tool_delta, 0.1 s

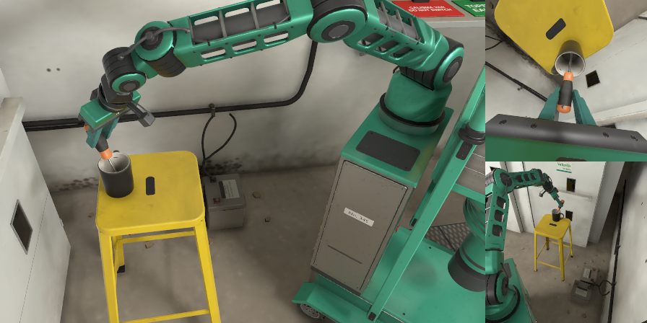R -316 646 763, -41 87 28, -57 0 -82, 33. Camera 1452, 4 68 73, 100 -6 0

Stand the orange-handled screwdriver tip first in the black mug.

R500500500500500500490
